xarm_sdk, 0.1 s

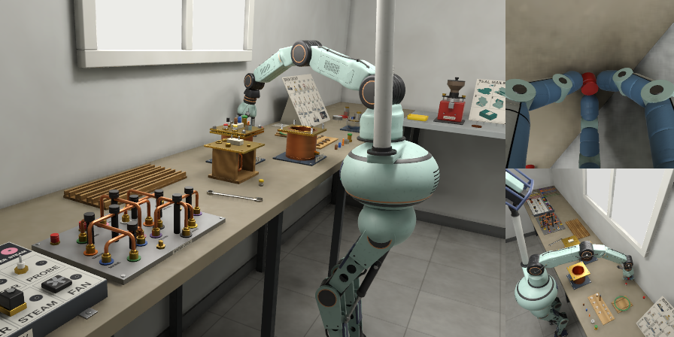R 670 -249 870, 22 0 -98, 98 -1 22, 16, tips 0 -16 146, 14 8 146, -14 8 145. Base. Camera -350 1601 1306, 44 -85 -28, -88 -47 5
arm.set_servo_cartesian([669.5, -249.4, 870.1, 167.5, 0.0, 89.6])
arm.set_gripper_position(98)
arm.move_thumb(0.0, -16.1, 145.7)
arm.move_index(14.2, 8.0, 145.7)
arm.move_middle(-14.1, 7.9, 145.4)
base.move(0.0, 0.0, 0.0)

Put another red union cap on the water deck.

arm.set_gripper_position(0)
arm.move_thumb(0.0, -11.1, 143.7)
arm.move_index(8.2, 5.0, 142.7)
arm.move_middle(-8.1, 4.9, 142.4)
base.move(-0.1, 0.3, 0.0)
